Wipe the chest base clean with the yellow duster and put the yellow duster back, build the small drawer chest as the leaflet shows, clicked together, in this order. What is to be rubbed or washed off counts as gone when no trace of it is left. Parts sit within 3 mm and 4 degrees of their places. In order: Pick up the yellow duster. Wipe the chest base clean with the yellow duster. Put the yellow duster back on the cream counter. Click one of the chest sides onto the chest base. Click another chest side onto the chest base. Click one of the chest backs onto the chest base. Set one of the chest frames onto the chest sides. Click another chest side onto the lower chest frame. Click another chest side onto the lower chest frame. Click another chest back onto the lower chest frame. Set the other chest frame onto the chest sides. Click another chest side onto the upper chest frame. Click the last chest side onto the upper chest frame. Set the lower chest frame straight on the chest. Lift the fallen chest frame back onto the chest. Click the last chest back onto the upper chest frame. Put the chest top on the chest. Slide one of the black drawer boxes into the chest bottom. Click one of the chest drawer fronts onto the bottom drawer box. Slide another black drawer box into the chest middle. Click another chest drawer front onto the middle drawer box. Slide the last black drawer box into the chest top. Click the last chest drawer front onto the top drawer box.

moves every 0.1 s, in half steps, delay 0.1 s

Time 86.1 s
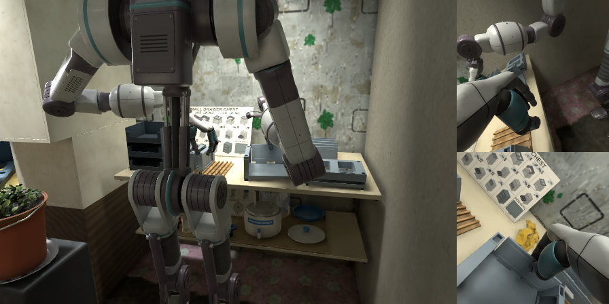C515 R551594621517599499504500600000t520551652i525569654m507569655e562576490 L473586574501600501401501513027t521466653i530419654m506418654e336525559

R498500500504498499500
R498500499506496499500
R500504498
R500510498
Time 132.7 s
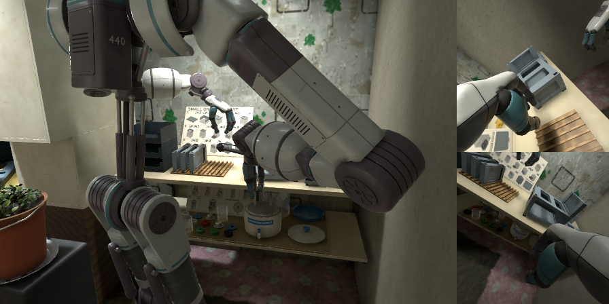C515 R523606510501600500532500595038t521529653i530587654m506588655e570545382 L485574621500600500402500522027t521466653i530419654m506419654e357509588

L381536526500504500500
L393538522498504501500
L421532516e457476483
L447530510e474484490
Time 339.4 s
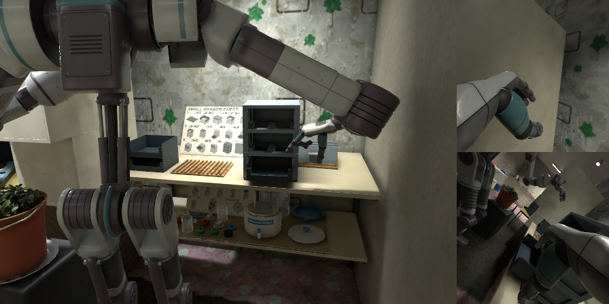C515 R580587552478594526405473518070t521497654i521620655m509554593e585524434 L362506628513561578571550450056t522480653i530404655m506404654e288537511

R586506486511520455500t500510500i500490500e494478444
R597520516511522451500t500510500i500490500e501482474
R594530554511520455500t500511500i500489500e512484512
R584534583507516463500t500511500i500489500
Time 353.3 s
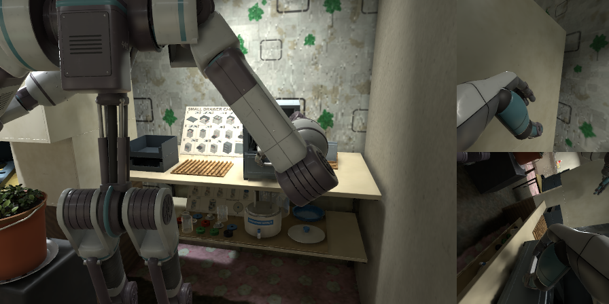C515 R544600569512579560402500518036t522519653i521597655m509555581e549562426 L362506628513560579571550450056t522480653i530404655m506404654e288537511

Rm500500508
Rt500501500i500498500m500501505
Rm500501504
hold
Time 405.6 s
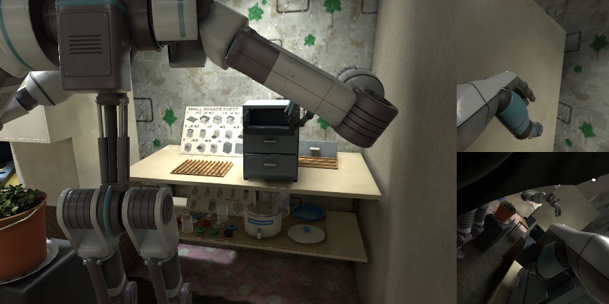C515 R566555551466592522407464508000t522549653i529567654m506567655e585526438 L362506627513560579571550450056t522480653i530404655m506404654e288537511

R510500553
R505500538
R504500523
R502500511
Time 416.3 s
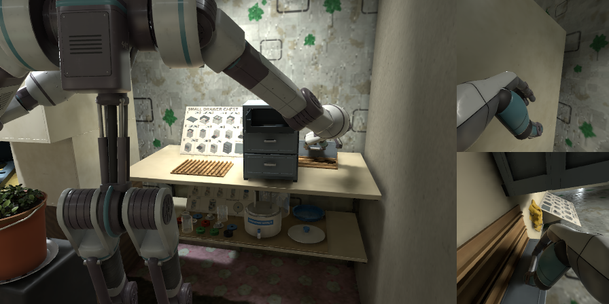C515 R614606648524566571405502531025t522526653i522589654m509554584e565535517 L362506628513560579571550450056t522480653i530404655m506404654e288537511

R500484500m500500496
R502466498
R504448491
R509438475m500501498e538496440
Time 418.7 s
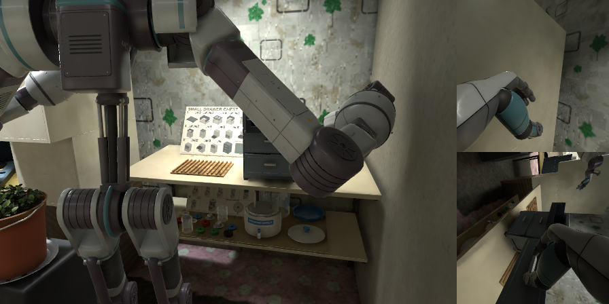C515 R602562536528559576405505531026t521526653i522589654m509555579e551546401 L362506627514560579571550450056t522480653i530404655m506404654e288537510

R402464437499466516500
R389468465497468516500
R381466496498476512500
R376468519497486506500e492498490
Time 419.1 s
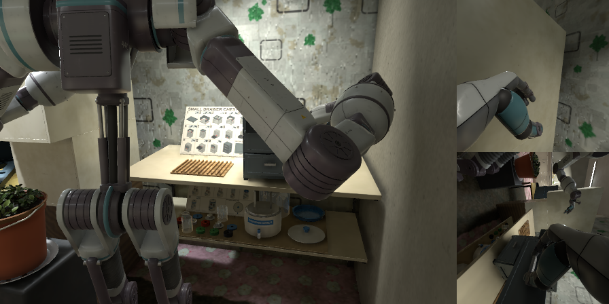C515 R579554528507562578401496511026t521526653i522589654m509555579e547544394 L362506627513560579571550450056t522480653i530404655m506404654e288538511

R375470535498496502500e495498495
R377470546498502500500
R385472549498506498500
R401474550499508496500
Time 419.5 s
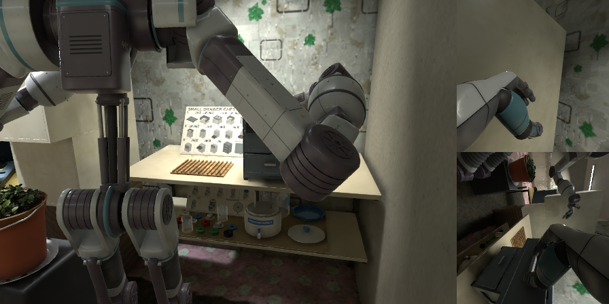C515 R554548537508564577401498512026t521526653i522589654m509555579e547544394 L362506627513560579571550450056t522480653i530404655m506404654e288538511

R425480543500508498500
R447486533500506498500
R469492525
R486496518502502500500
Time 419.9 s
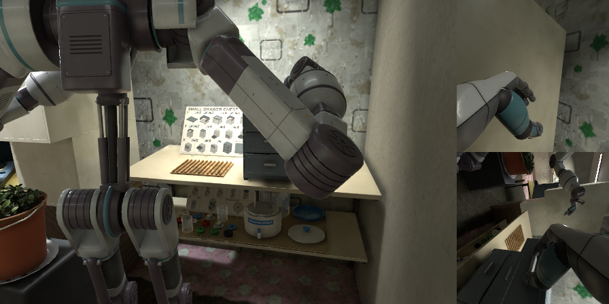C515 R541545544513564575401501517026t521526653i522589654m509555579e550544398 L362506628513560579571550450056t522480653i530404655m506404654e289538511

hold
R499500504
hold
hold
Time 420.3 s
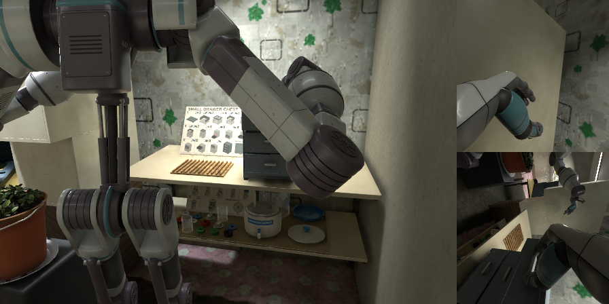C515 R541545545514564576402500518026t521526653i522589654m509555579e551545399 L362506628513560579571550450056t522480653i530404655m506404654e288538511

hold
R499500504502498500500
R497498514
R502498533502500498500
R506500552
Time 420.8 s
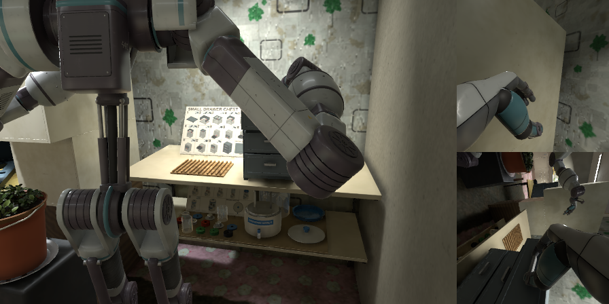C515 R541544549513563577401500517026t521526653i522589654m509555579e553545402 L362506627513560579571550450056t522480653i530404655m506404654e288538511

R510502565
R511500569
R511498561
R509498547
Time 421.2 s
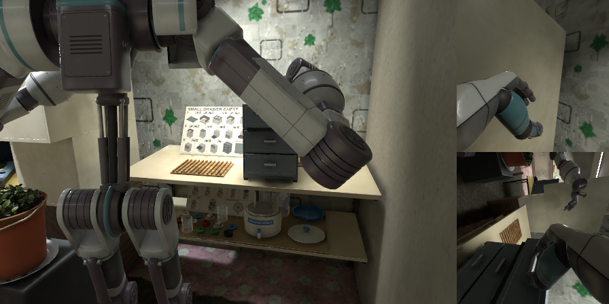C515 R543545562513563577401500517026t521526653i522589654m509555579e562545415 L362506628513561579571550450056t522480653i530404655m506404654e289538511

R504498531
R502498521
hold
R502500502
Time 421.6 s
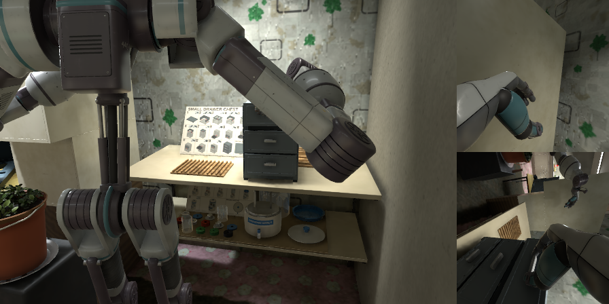C515 R544544567513563577401500517026t521526653i522589654m509555579e565544419 L362506628513560579571550450056t522480653i530404655m506404654e288538511

hold
hold
R500500500
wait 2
R500500502
R501500506
R502500511500502500500
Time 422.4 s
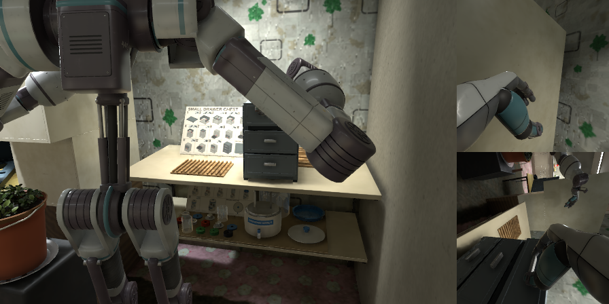C515 R544545568514563577401500517026t521526653i522589654m509555579e566545420 L362506627513560579571550450056t522480653i530404655m506404654e288538511

R502502513
R500502510
hold
R500504500
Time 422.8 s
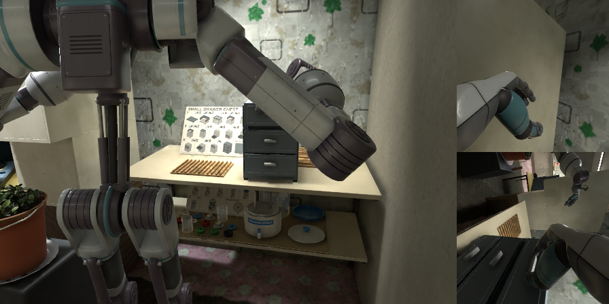C515 R544545570514563577402500518026t521526653i522589654m509555579e567544421 L362506628513560579571550450056t522480653i530404655m506404654e288538511

R500508500
R500512500
R500512500
R500512500
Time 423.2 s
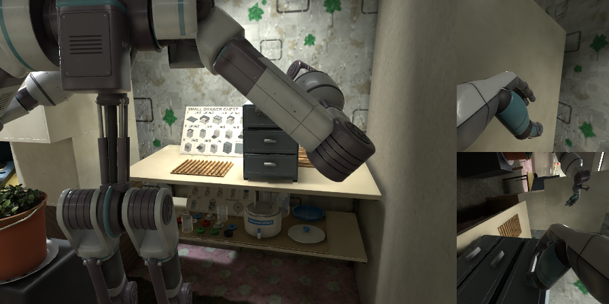C515 R544547570514563577402500518026t521526653i522589654m509555579e566545421 L362506628513560579571550450056t522480653i530404655m506404654e288538511

R500510500
R500512500
R500512500
R500514500
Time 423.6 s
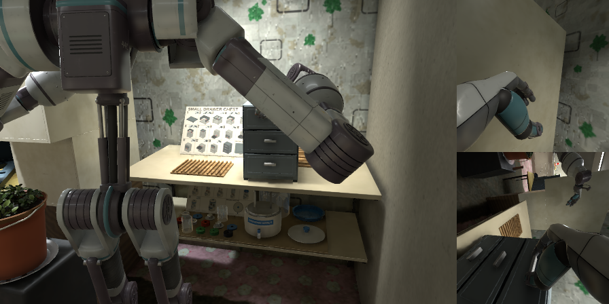C515 R544549570514562577402500518026t520526653i522589654m509555579e565546420 L362506627513560579571550450056t522480653i530404655m506404654e288538511

R500514500
R502512502
R501508504t506537489i506465489m500501500
R501502504
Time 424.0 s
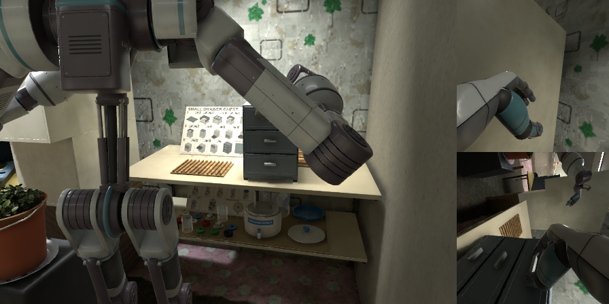C515 R544549569514562577402500518026t520526653i522589654m509555579e564546420 L362506627513560579571550450056t522480653i530404655m506404654e288538511

R501498504
R501498504
R500500502500500500500
hold
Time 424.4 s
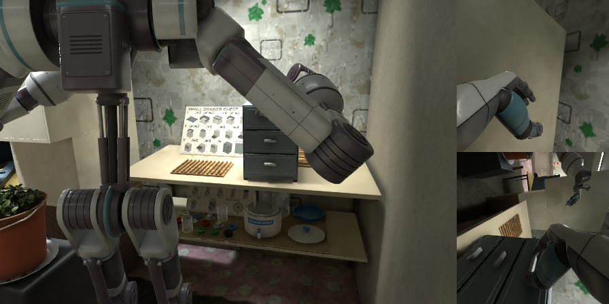C515 R544549570514562577402500518026t521526653i523589654m509556579e565546420 L362506628513560579571550450056t522480653i530404655m506404654e288538511

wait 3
Rt502521496i502480496
R500500500t500502500i500498500
Rt500499500i500501500
hold
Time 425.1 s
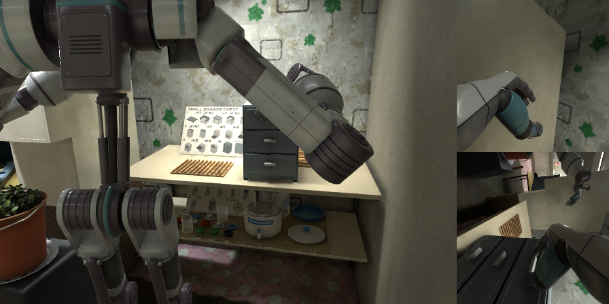C515 R544549570514562577402500518029t521524653i522591655m509556579e565546420 L362506627513560579571550450056t522480653i530404655m506404654e288538511

Rt501500500
Rt500499500i500501500
Rt500496500i500504500
Rt500492500i499509500m500499506
Rt500494500i499507500m500500507
Rt500497500i499503500m500500507
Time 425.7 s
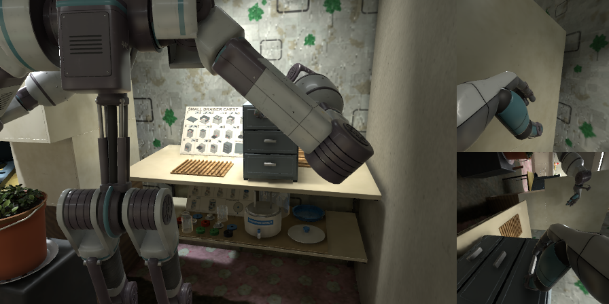C515 R544549570514562577402500518039t521517653i522599655m509555584e565546420 L362506628513560579571550450056t522480653i530404655m506404654e288538511

Rm500500507
Rt500501500i500499500m500499506
Ri500499500m500499505
hold
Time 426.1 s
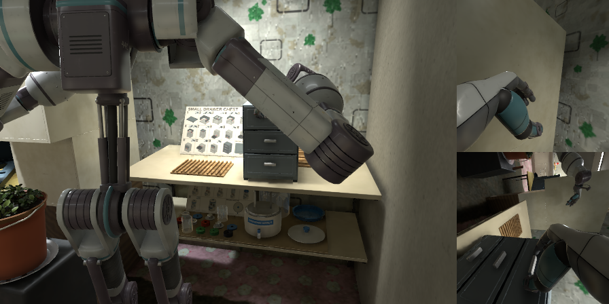C515 R544549570514562577402500518039t521517653i521599655m509554592e565546420 L362506628513560579571550450056t522480653i530404655m506404654e288538511

Rm500500502
R500498500
R501496496
R498490487
R497482475
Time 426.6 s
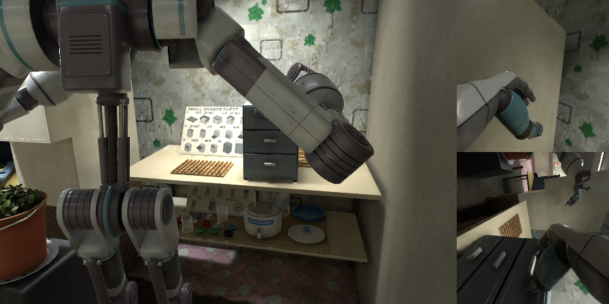C515 R544548569514562577402500518038t521518653i521598655m509555593e565546419 L362506628513560579571550450056t522480653i530404655m506404654e288538511

R496474467
R505476460
R527484456
R544496449
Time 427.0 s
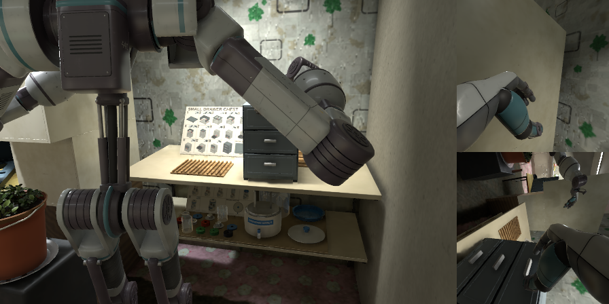C515 R546543561514562577402500518038t521518653i521598655m509555593e562545413 L362506628513560579571550450056t522480653i530404655m506404654e288538511

R558504442
R558506442
R548506452
R535504466
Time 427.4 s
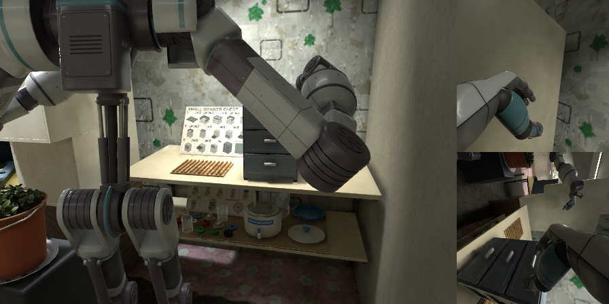C515 R557544549514562577402500518038t521518653i521598655m509555593e555545404 L362506627513560579571550450056t522480653i530404655m506404654e288538511

R524502480
R516502491
hold
R502500498
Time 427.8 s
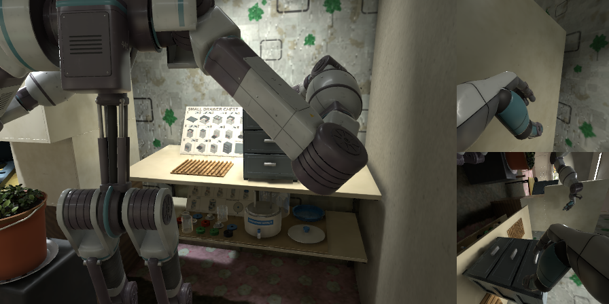C515 R561544546514562577402500518038t521518653i521598655m509555593e554544402 L362506628513560579571550450056t522480653i530404655m506404654e288538511

hold
hold
hold
hold
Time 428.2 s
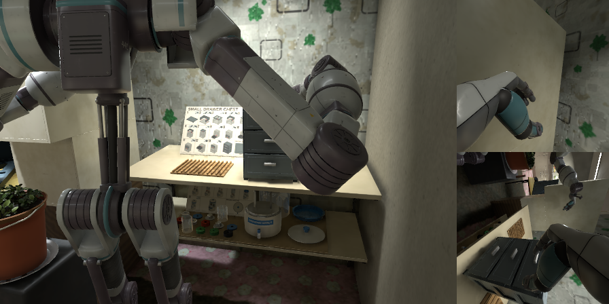C515 R561544546514562577402500518038t521518653i521598655m509555593e554544402 L362506628513560579571550450056t522480653i530404655m506404654e288538511

hold
hold
hold
hold
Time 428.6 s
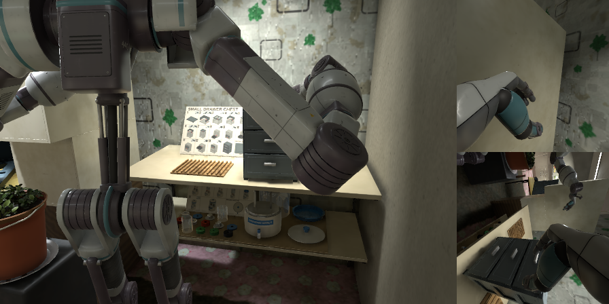C515 R561544546514562577402500518038t521518653i521598655m509555593e554544402 L362506628513560579571550450056t522480653i530404655m506404654e288538511

hold
hold
hold
hold
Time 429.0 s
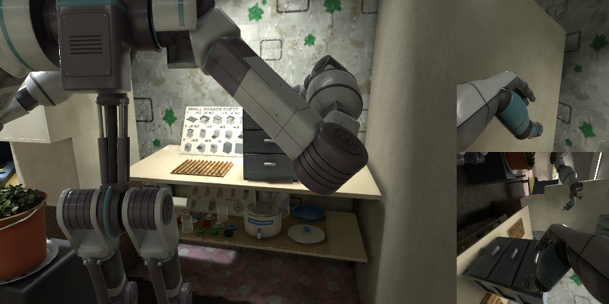C515 R561544546514562577402500518038t521518653i521598655m509555593e554544402 L362506628513560579571550450056t522480653i530404655m506404654e288538511

done
